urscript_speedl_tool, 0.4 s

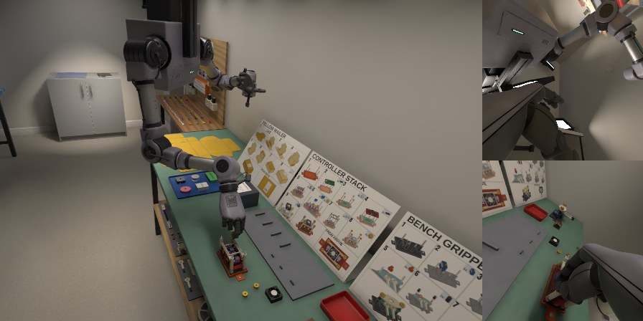R 30 636 749, 2 100 1, 30 0 -95, 0, tips 18 46 122, 21 52 125, 5 59 126, -12 43 56, -28 40 51. L 72 249 1257, 50 -18 -85, 83 39 41, 96, tips 15 12 123, 26 -105 124, 5 -106 125, -16 -106 122, -40 -102 103. Base. Camera 727, 3 44 90, 100 -7 0

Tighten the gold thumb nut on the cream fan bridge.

speedl(in_tool([0.000, 0.002, 0.000, -0.01, 0.00, 1.35]), a=5) # right
rq_move(255) # right
set_thumb([0.002, 0.003, -0.004]) # right
set_index([0.000, 0.000, 0.000]) # right
set_middle([0.000, 0.004, 0.002]) # right
set_ring([0.000, 0.000, 0.000]) # right
set_little([0.000, 0.000, 0.000]) # right
speedl(in_tool([0.000, 0.000, 0.000, 0.00, 0.00, 0.00]), a=5) # left
rq_move(0) # left
set_thumb([0.000, 0.000, 0.000]) # left
set_index([0.000, 0.000, 0.000]) # left
set_middle([0.000, 0.000, 0.000]) # left
set_ring([0.000, 0.000, 0.000]) # left
set_little([0.000, 0.000, 0.000]) # left
set_base([0.000, 0.000, 0.000])
